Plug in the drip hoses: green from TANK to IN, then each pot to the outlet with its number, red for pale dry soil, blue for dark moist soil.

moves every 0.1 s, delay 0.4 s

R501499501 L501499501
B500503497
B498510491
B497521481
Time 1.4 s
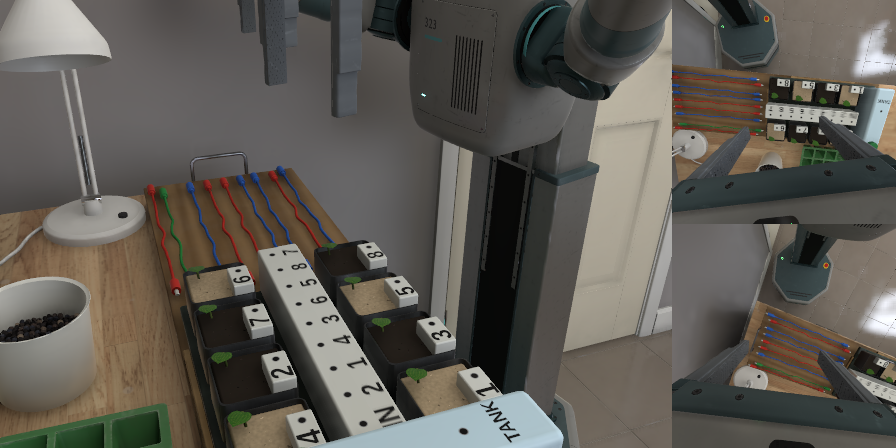C528 R470555518500600500556500417128e424527577 L491550419500600500556500417128e574497406

B495532472
B494543464
B493551456
B493558449
B493563445
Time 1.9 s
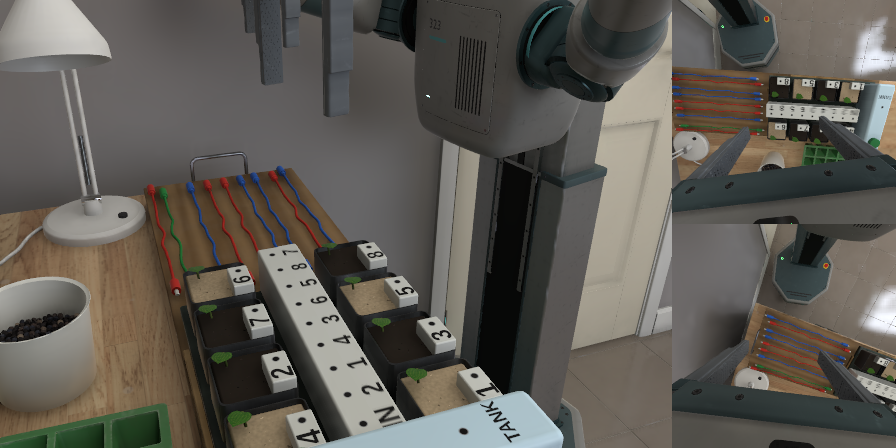C528 R472555518501600500553500415128e428527578 L489550419500600500553500415128e573497403

B493567442
B493569439
B492569439
B492568441
B492564444
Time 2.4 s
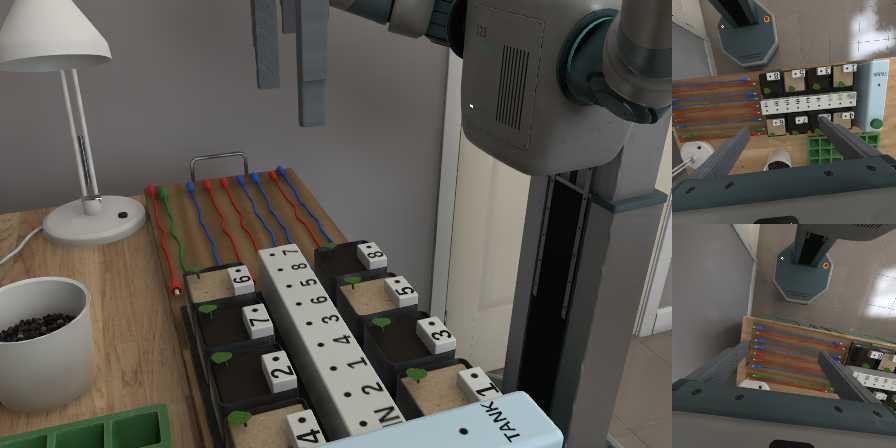C528 R486555513500600500537500407128e451527580 L486550412500600500537500407128e566497384

B493559448
B494552454
R500500503 B495544462
B495534470
B496523479
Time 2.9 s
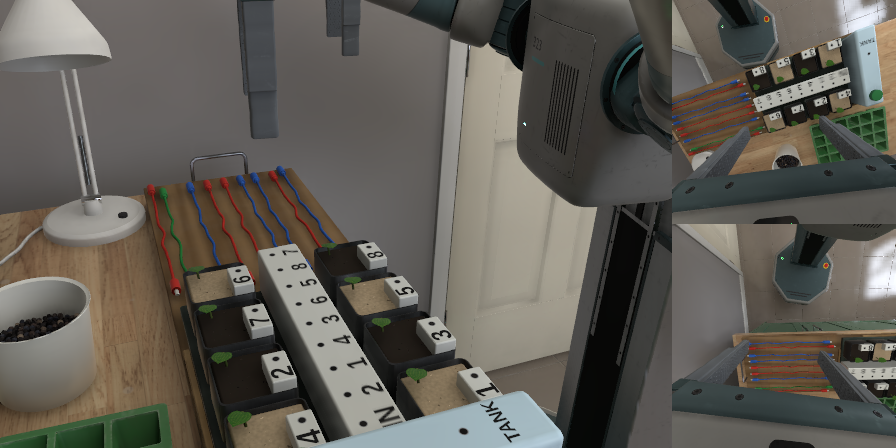C528 R501555504500600500516500401128e481527578 L479550405500600500516500401128e551497362

B498513488
hold
hold
hold
hold
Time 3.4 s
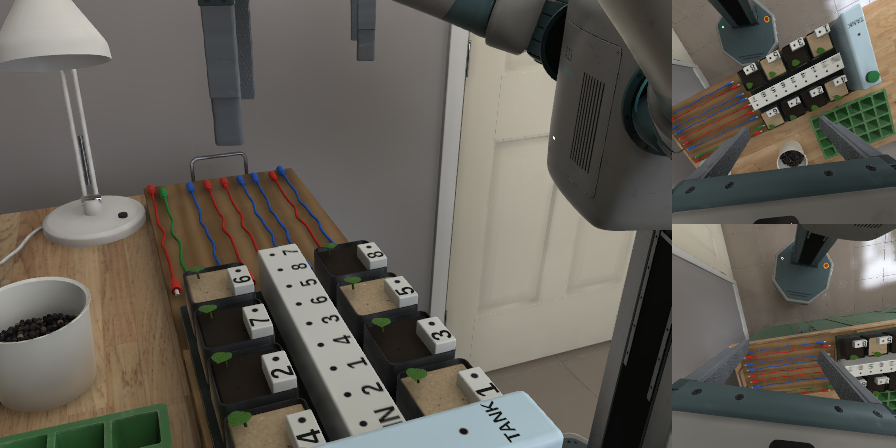C528 R508555498500600500505500400128e499527574 L475551403500600500505500400128e540497350

hold
hold
hold
hold
R496502502500502500460e501501503 L500501503499497501460
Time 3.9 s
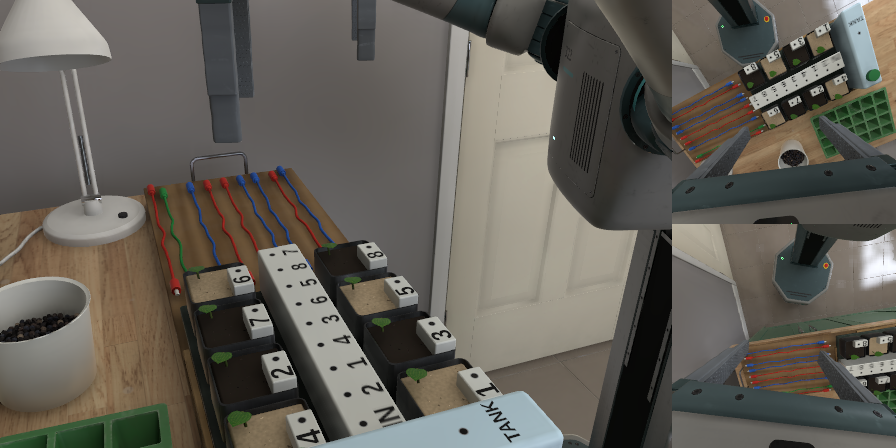C528 R508555499500600500505500400128e500527573 L474550403500600500505500400128e539497349

R490504504500504500460e504499508 L499503504498494502460
R481508505500508500460e508494514 L497507506496490503460
R473511507500511501460e513487519 L495509508494487504460
R467514509500513501460e515484520 L492511510492483505460
R462516511500515501466e515483517 L492513511491480506462
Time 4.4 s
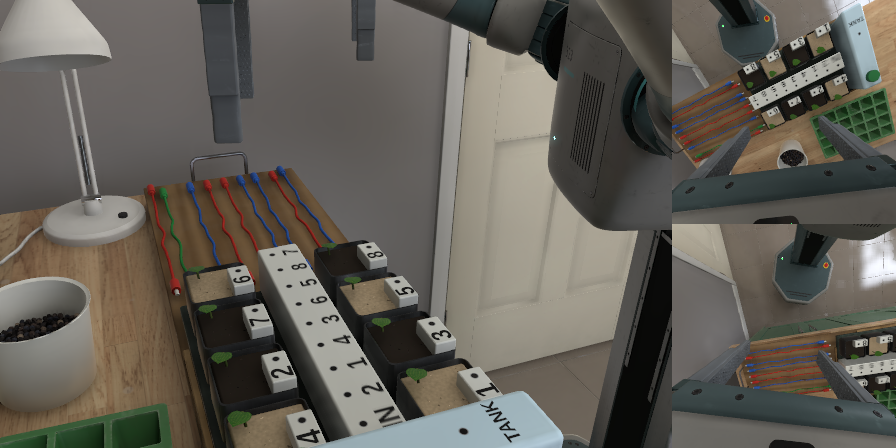C528 R507555499501600500504500400107e500526573 L474551403500600500506500400110e539497349

R460516511500516501500e515482515 L492514512491479506500
R460516511500517501500e513483511 L492514511491478507500
R460516510500516502500e507490506 L492514511491478507500
R461516509500516502500e501501503 L492513510491478507500
R461516509500516502500e497508501 L492513511491479506500
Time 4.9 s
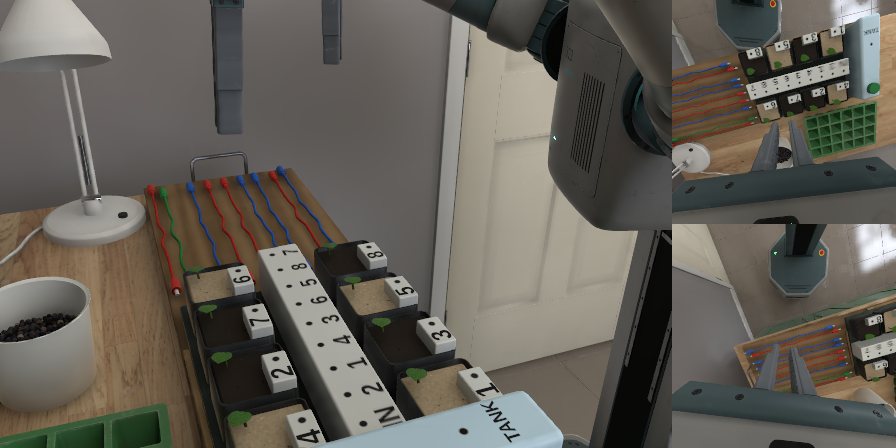C528 R495561501501600501487501401019e504521580 L471555407495599489528491404019e537494354

R462517510500517501500e495511499 L492513510491479506500
R462516509500517501500 L492513511491479506500
R462516509500516501500 L493513511491478507500
R463516509500516502500 L494513511490478507500
R463516509501516502500 L494513510490478507500
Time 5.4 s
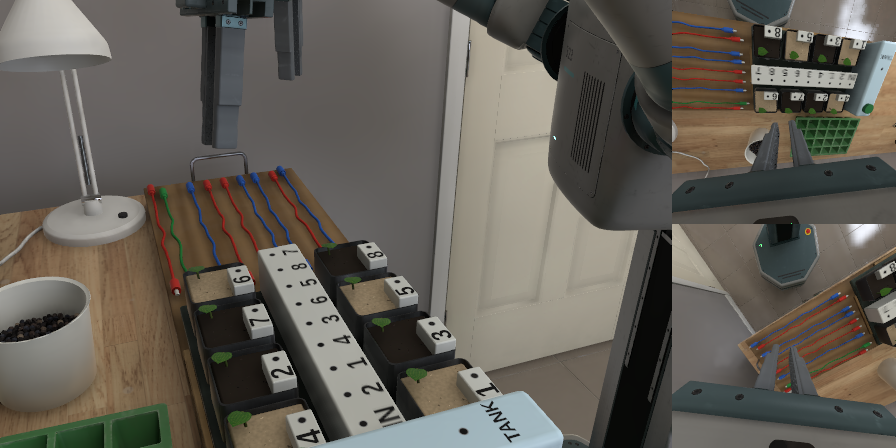C528 R478568505500600501465501406019e507518582 L468561411492596474557483419019e532489365

R463516509501517502500 L493513511490478507500
R462516509500517501500 L493513511491479507500
R461517509500517501500 L493514511491479506500e481506543
R461517509500517501500 L493515511491479506500
R461517509501517501500 L493515511491478507500
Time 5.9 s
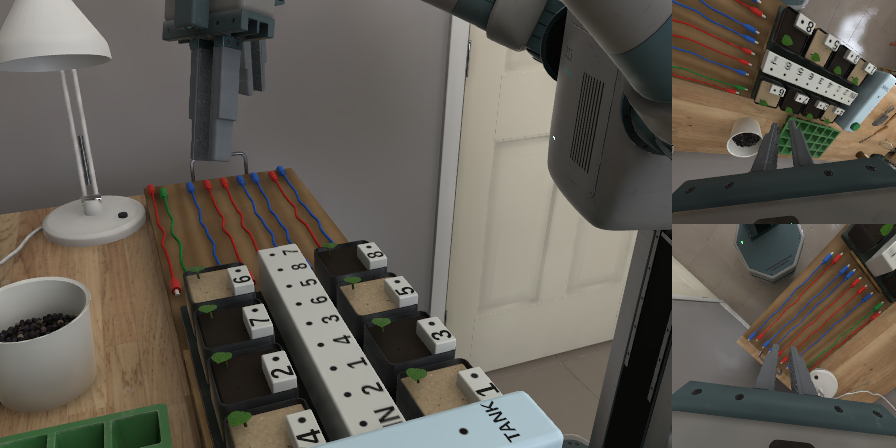C528 R462575509500600501444501417019e504523581 L464567415494591459580480444019e526487380

R461517509501517501500 L493517512491478507500
R459518509501517502500 L492522512491478507500
R458518509501518502500 L491528513491479507500
R457519509501518502500 L490535514490479506500
R457518509500518501500 L489542514490479506500e471549536
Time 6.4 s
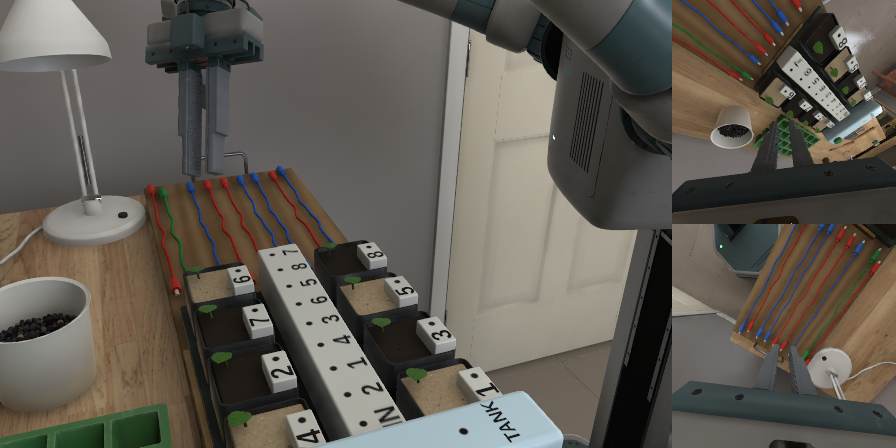C528 R445582512500600502425501433019e501527576 L461573420502585447595482474019e518489397

R461517508500516501500 L489550515491479506500e469558536
R467514507500513501500 L488555514491479507500
R476510505501510502500 L489555513491480507500
R484506503501507502500 L491551512492482506500e478567530
R492503501 L493541511494486505500e484559522
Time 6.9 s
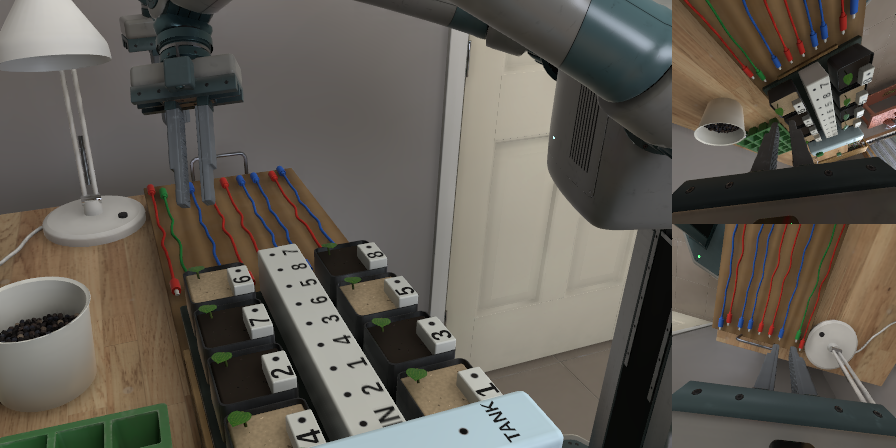C528 R428590516500600503411501454019e496532567 L456587426513577438599489506019e509501413

L496530507496490504500
R500499499 L498517503
L500508501499498501500
hold
hold
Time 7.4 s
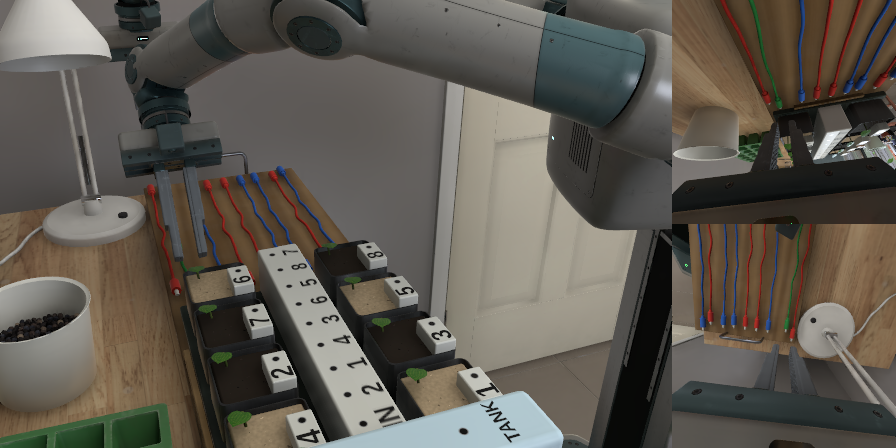C528 R418594518499600503406500465019e493535559 L451608431524571434594498533019e498525426

hold
R501499499
hold
L502498498
L503498498
hold
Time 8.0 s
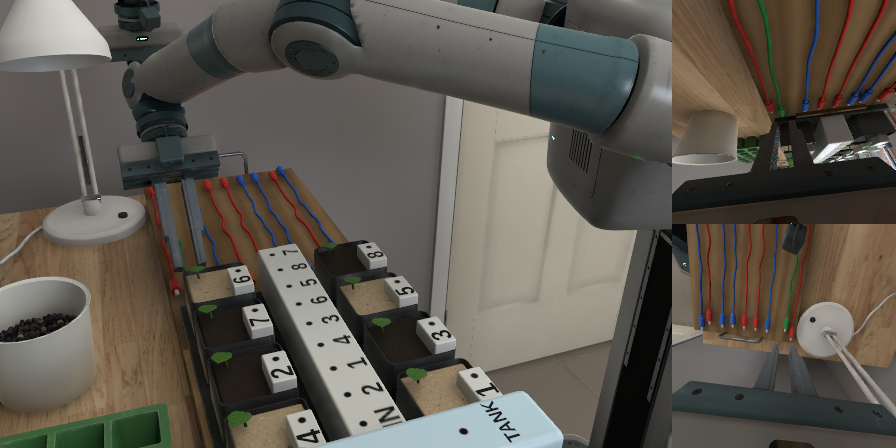C528 R418594518499600503406500465019e493535559 L451611432526570434593500536019e497531428

hold
hold
L502502497502500501500
L502505495504500502500
L503509491507500503500
L504512489510499504500
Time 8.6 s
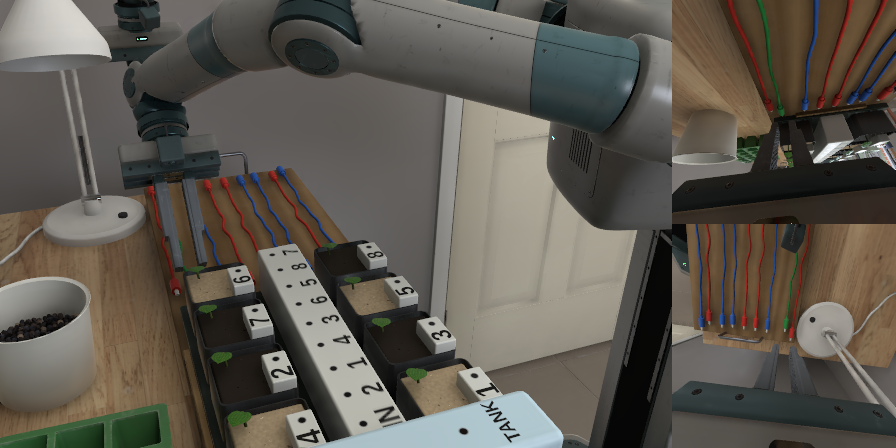C528 R418594518499600503406500465019e493535559 L451611432525571434593500536019e497531428

L504515489510499504500
L504516491509500503500e498503471
L503516495506500502500e497511479
L502514497504500501500e496515486
L502509499e496514495
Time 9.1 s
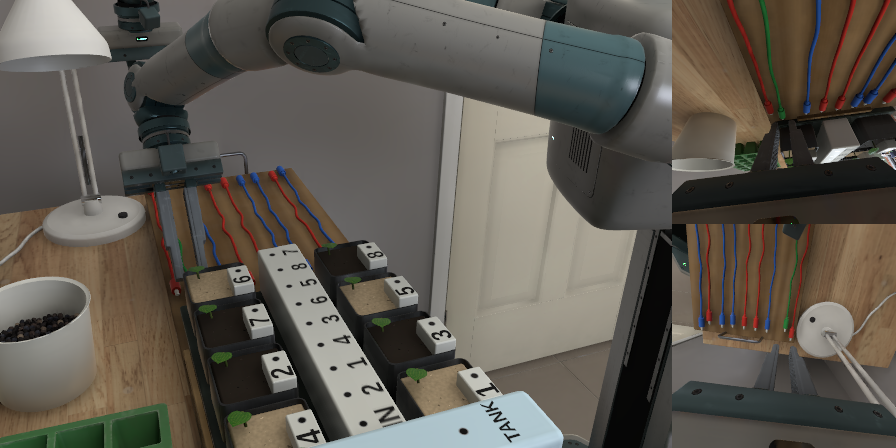C528 R418594518499600503406500465019e493535559 L451614429523576440593500536019e497529422

Le498509498
hold
hold
L501499500500500500490
hold
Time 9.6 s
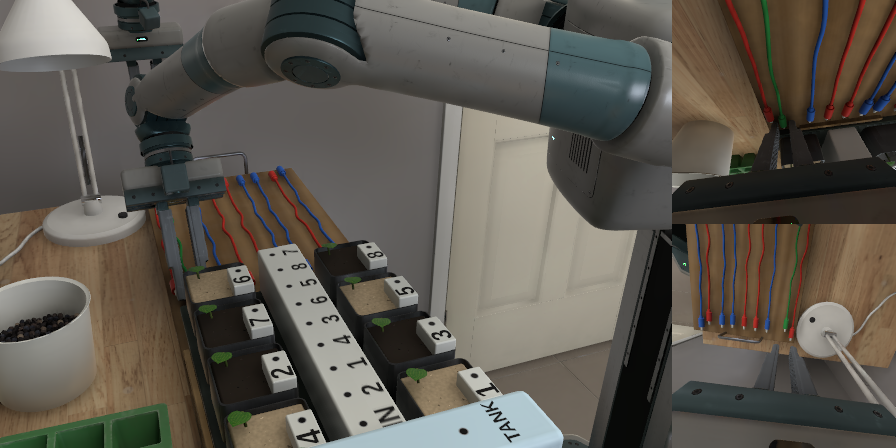C528 R418594518499600503406500465019e493535559 L452620428521581445593500536019e497530413

hold
hold
L502499499
L504497500
L506496500
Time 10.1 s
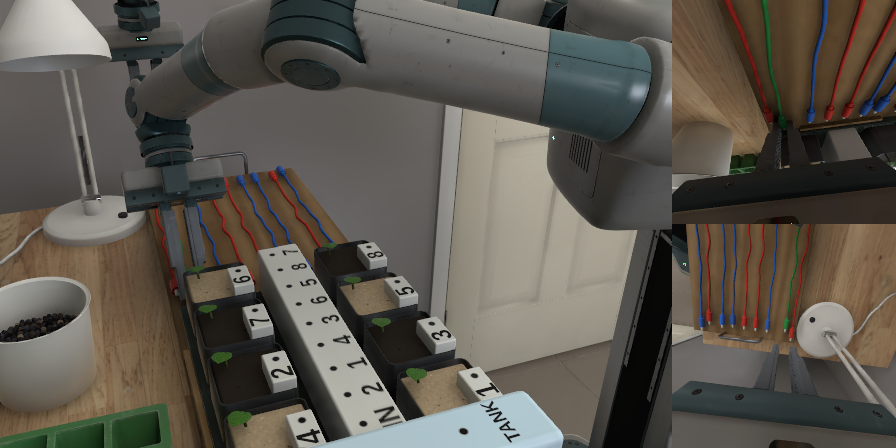C528 R418594518499600503406500465019e493535559 L452620428521581445593500536012e496531412

L507496502500501500500
L508497502
L508500502
L507502501
hold
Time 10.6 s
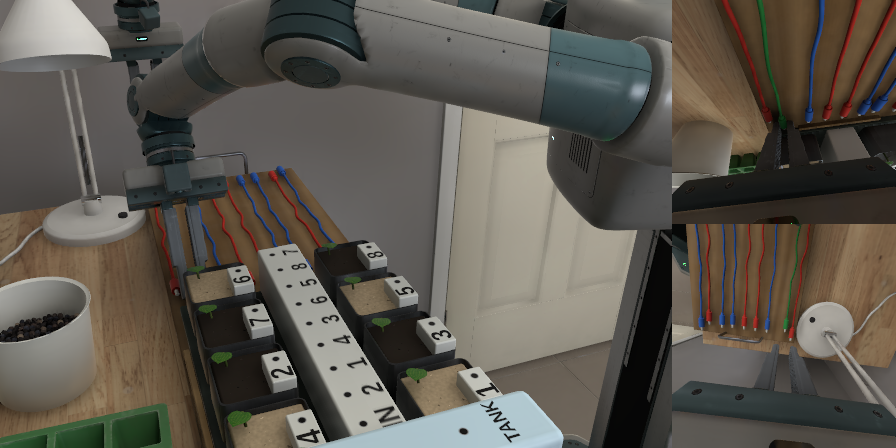C528 R418594518499600503406500465019e493535559 L453619428521581445593500536012e497530412

hold
hold
hold
L501499499500500501510
L501499499500500501507
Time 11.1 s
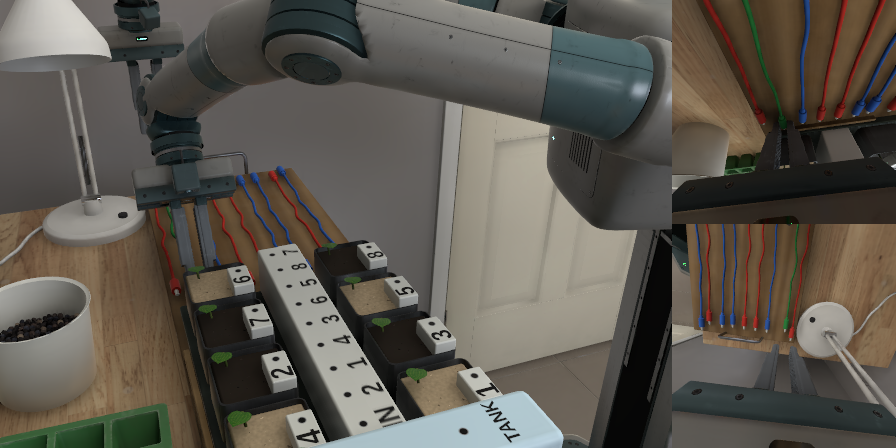C528 R418594518499600503406500465019e493535559 L455620429521581445594500535012e497529412

hold
hold
L501499500499501499500
L501499502496501498500
L501498504493500497500
L500498506490500497500
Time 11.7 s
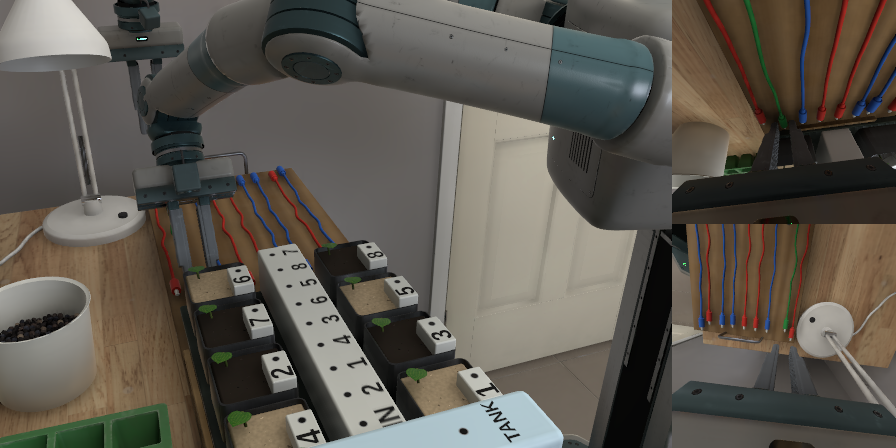C528 R418594518499600503406500465019e493535559 L455620429520581445594501535019e497529411

L499498507490500497500
L499500508491500497500
L499500506494500498500
hold
hold
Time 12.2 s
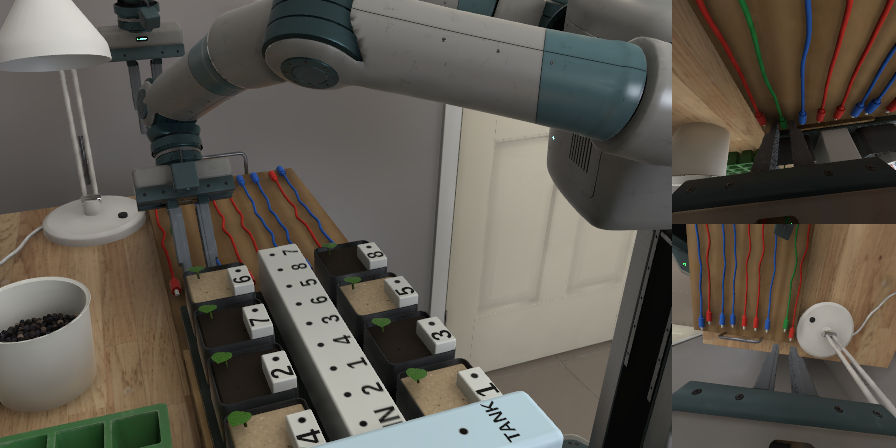C528 R418594518499600503406500465019e493535559 L455620430523576439594500535019e496531417

hold
hold
L501500501
L501500502
hold
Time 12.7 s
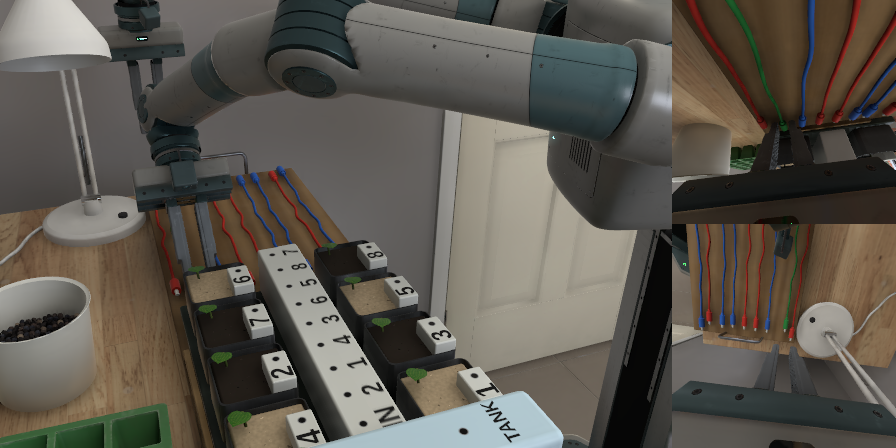C528 R418594518499600503406500465019e493535559 L454620432525571434594500535019e496536425

hold
hold
hold
hold
L501500499500500500481
hold
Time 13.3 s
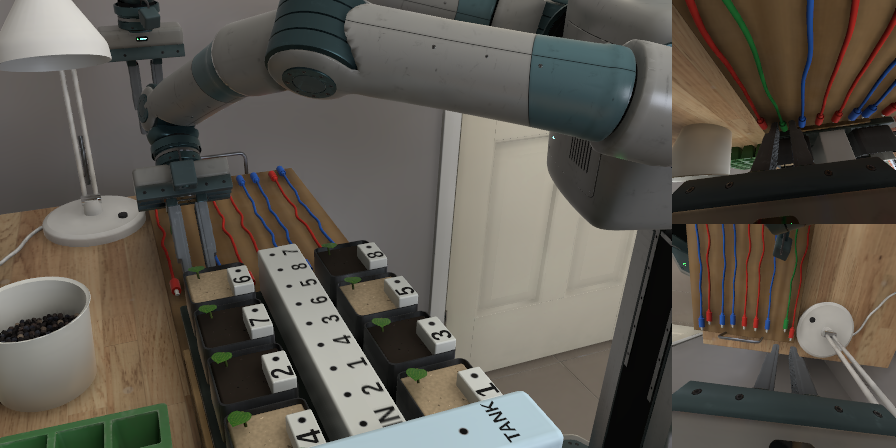C528 R418594518499600503406500465019e493535559 L454620433525570434594500535019e496536426

hold
hold
R502500499 L501500499502500501500
R502501498502500501500 L501498499504500502500
R502504496504500501500 L501497499508500503500
R503507495506500502500 L501494499511500504500
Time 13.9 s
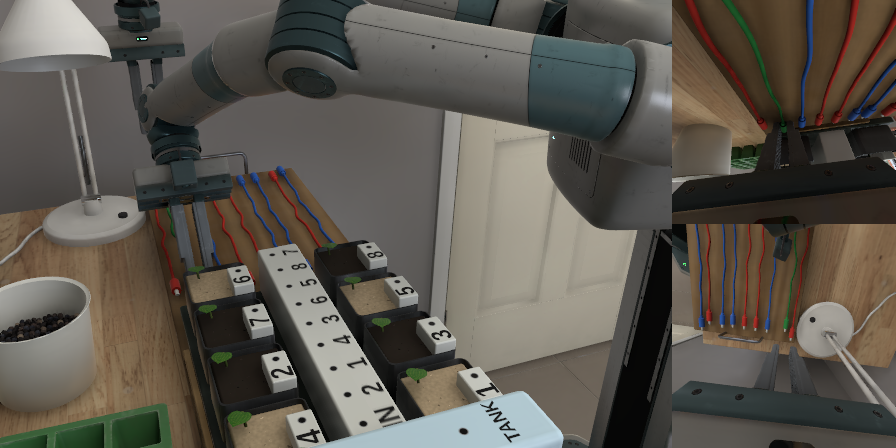C528 R418594518499600503406500465019e493535559 L454619433525570433594500535012e496537426

R504509493507500503500 L501493499515500505500
R504510492509500503500 L501493500518500506500
R504512492510500504500e497500485 L501494501520500507500
R504513492510500504500 L501495501521500507500
R504514492511500504500 L501496500522500508500
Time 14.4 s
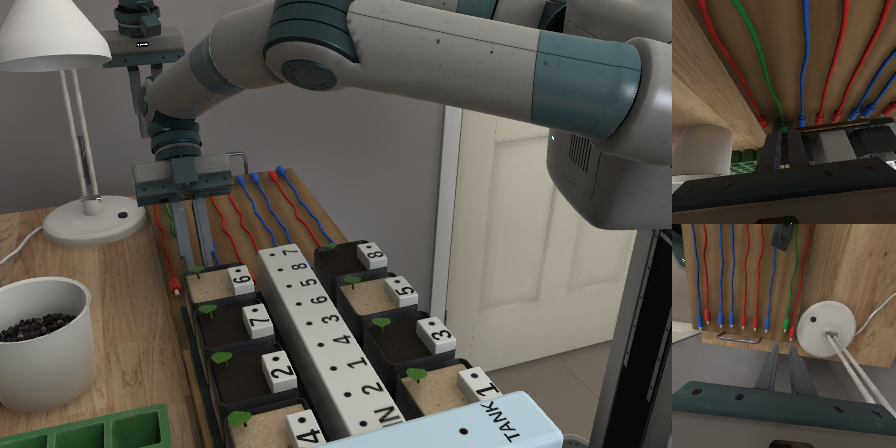C528 R418596517497600508406500465019e493535558 L454619433522576439594500535012e496533421

R505515491511500504500 L501496501522500508500
R505517490513500504500 L501496502522500507500
R505518490514501505500 L501496502522500507500
R505519489514501505500 L500496502520500507500e512500454
R505519489514500505500 L500496501517499506500e511501461
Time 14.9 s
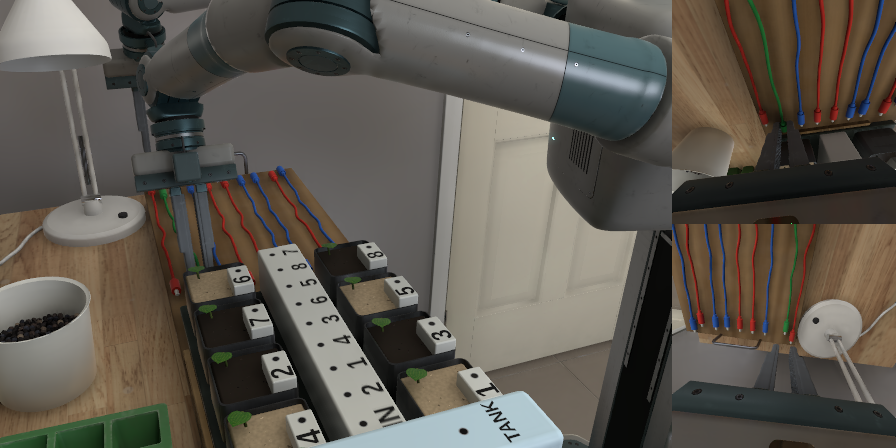C528 R420601515492597521406500465019e492535554 L454617433513592463594501534012e499525402

R505516490512500505500 L501497501513500504500
R504513493510500504500 L501498501508500502500
R503509496507500503500 L501499501504500501500
hold
hold
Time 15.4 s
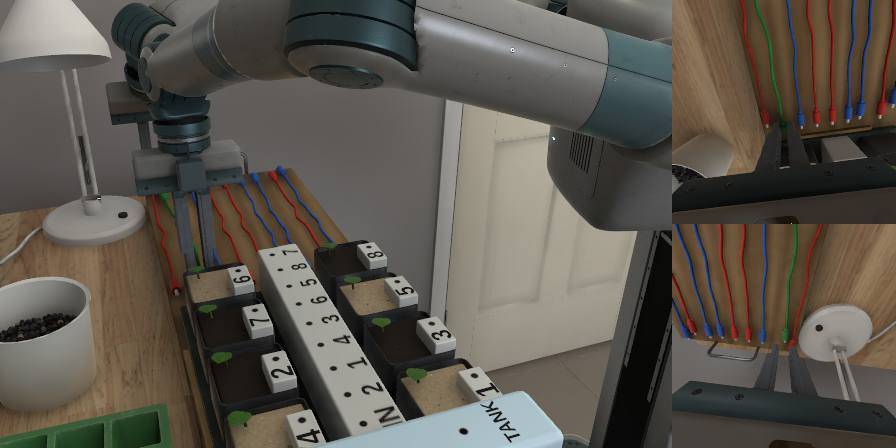C528 R421609510486591540406500466019e490537545 L453616434503599490594501535012e505522381

hold
hold
hold
hold
R502499501 L501499501
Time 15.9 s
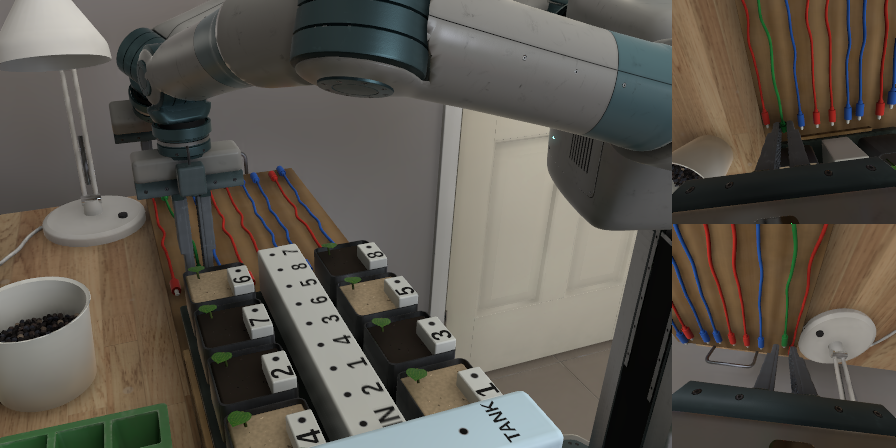C528 R422613509483587547406500466019e490538540 L453616434502600495594500535012e506522376

L501499502
hold
R502498501
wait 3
R503501497499499499500
R505504494496499498500
R508508489493497497500
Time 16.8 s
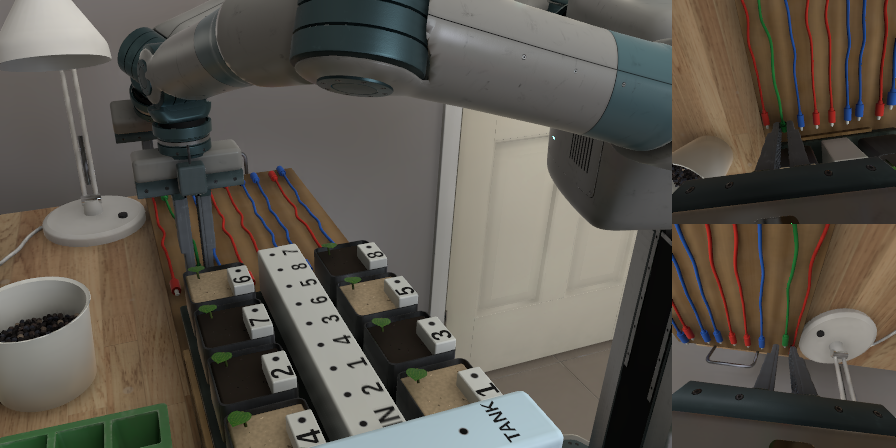C528 R422612509483587547406500466019e490538540 L453616434502600495594500535012e506522377

R509510487491497497500
R509512486490496497500
R509513488491497497500
R506513492
R504513496
R502509498
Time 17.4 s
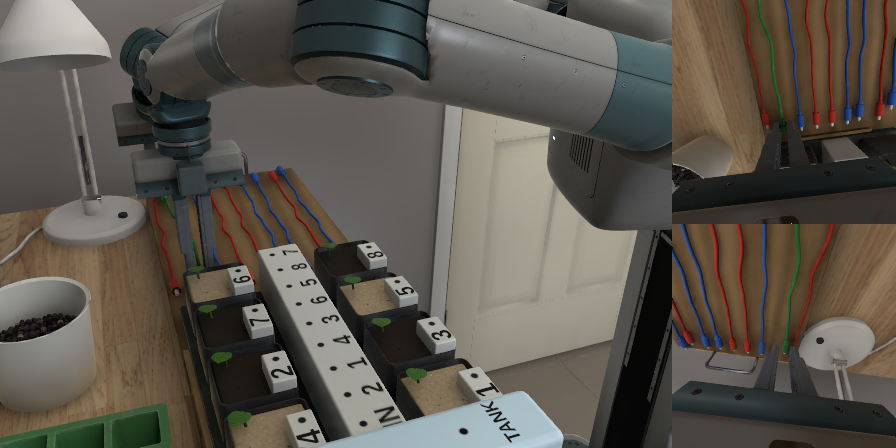C528 R424615506484590541407500464019e490539542 L453616434502600495594500535012e506522377

hold
hold
hold
R502499500499500500481
hold
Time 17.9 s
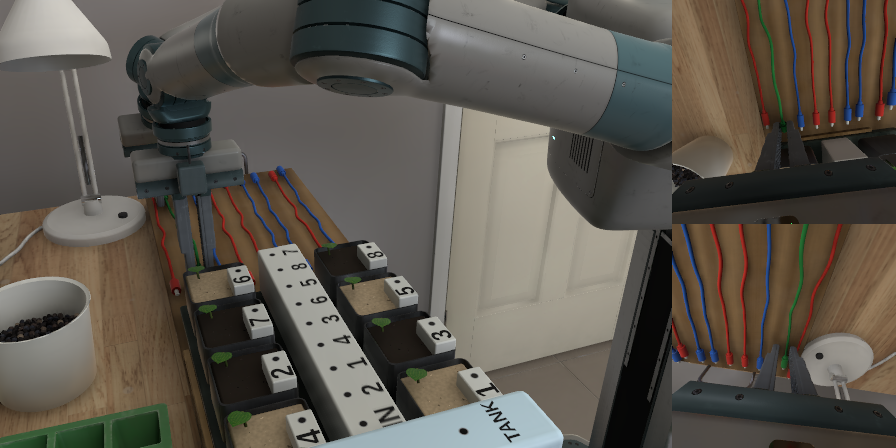C528 R426620503486593534408500461019e489542545 L453616434502600495594500535012e506522377

hold
hold
hold
R502496501
R503493501500501500500
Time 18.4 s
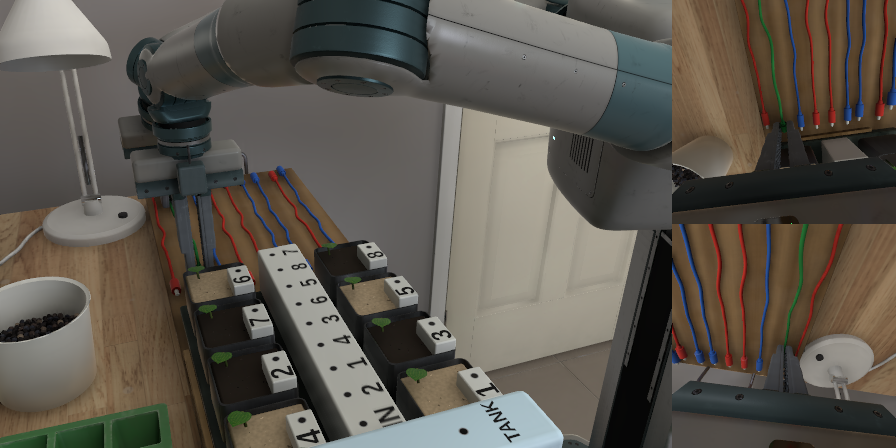C528 R426621502486593533408500461003e489542545 L453616434502600495594500535012e506522377

R505493502500502500500
R506496502500503500500
R506501502500503500500
R504504502500503500500
R503504501
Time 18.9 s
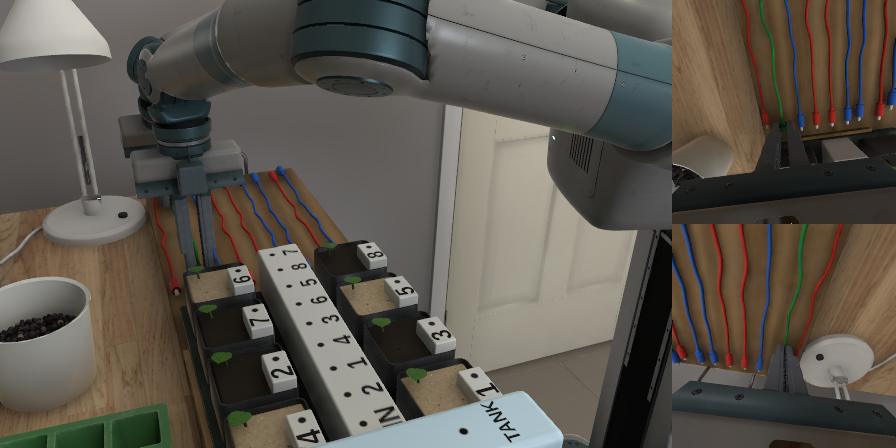C528 R426620502486593533408500461003e489542545 L453616434502600495594500535012e506522377

hold
hold
hold
hold
hold
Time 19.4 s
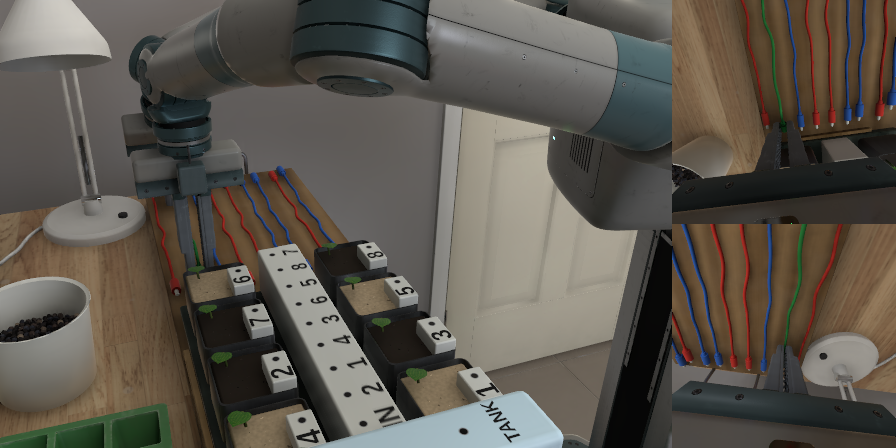C528 R427620503487593533406500465003e489542546 L453616434502600495594500535012e506522377

R501499501500500500516
hold
hold
hold
hold
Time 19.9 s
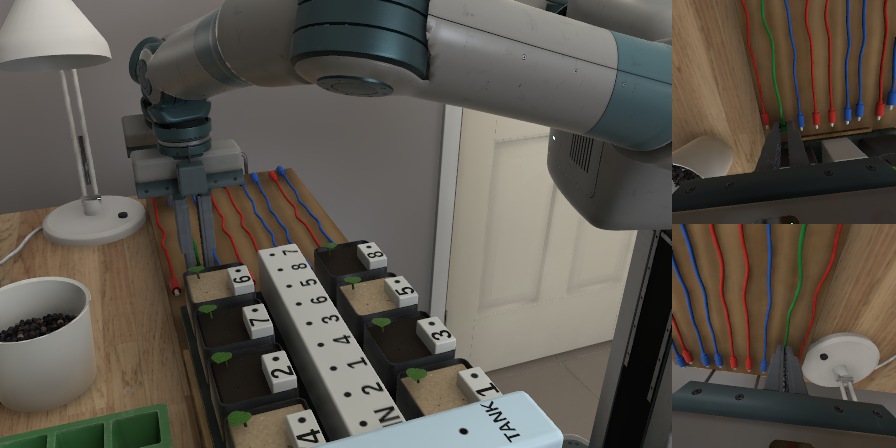C528 R427620503488593533406500465003e489542546 L453616434502600495594500535012e506522377

R500499503502500501500
R499498506504500501500
R498498509507500502500
R497497511508500503500
R497497512509500504500
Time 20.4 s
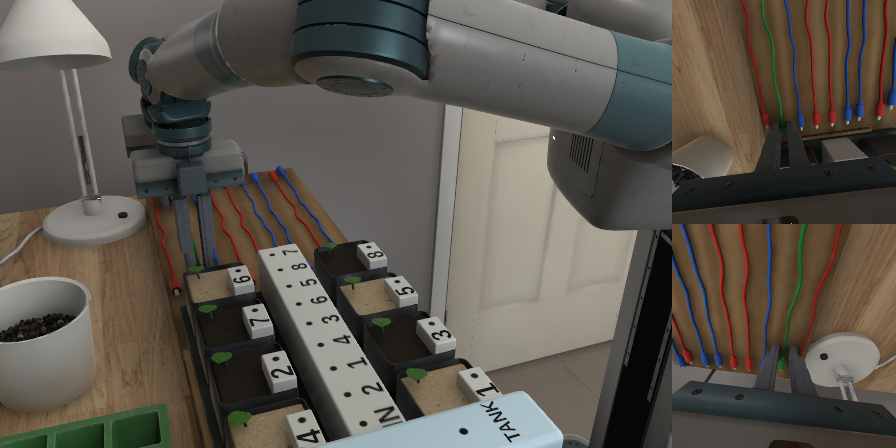C528 R427620503488593534406500465019e489542546 L453616434502600495594500535012e506522377

R497498513508500503500
R497499512507500502500
R498500512
R499501508503500501500
R500500504501500501500
